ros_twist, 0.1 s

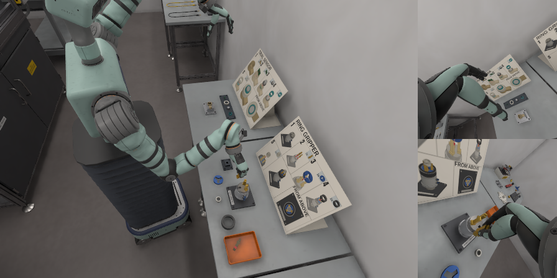R 401 -381 159, 0 1 -100, 8 -100 -1, 0, tips 13 31 105, 13 50 106, 5 37 59. L 476 40 545, 0 0 -100, -100 0 0, 81, tips 13 10 103, 18 -89 104, 3 -90 105. Base. Camera 88 -750 960, 26 57 -78, 92 -39 2

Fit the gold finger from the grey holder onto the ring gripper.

right_twist: {linear: {x: -0.017, y: -0.090, z: 0.005}, angular: {x: -0.03, y: -0.06, z: -0.60}}
right_gripper: {position: 0.000}
right_thumb: {thumb_x: 0.000, thumb_y: 0.000, thumb_z: 0.000}
right_index: {index_x: 0.000, index_y: 0.000, index_z: 0.000}
right_middle: {middle_x: 0.000, middle_y: 0.000, middle_z: 0.000}
left_twist: {linear: {x: 0.000, y: 0.000, z: 0.000}, angular: {x: 0.00, y: 0.00, z: 0.00}}
left_gripper: {position: 0.081}
left_thumb: {thumb_x: 0.000, thumb_y: 0.000, thumb_z: 0.000}
left_index: {index_x: 0.000, index_y: 0.000, index_z: 0.000}
left_middle: {middle_x: 0.000, middle_y: 0.000, middle_z: 0.000}
cmd_vel: {linear: {x: 0.000, y: 0.000}, angular: {z: 0.00}}
